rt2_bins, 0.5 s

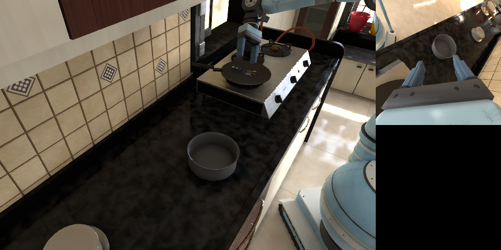R 367 649 350, -69 27 -67, -17 84 51, 71. Camera -563 1051 825, 75 -13 -65, -17 -99 0

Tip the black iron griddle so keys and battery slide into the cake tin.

0 167 136 113 139 67 165 84
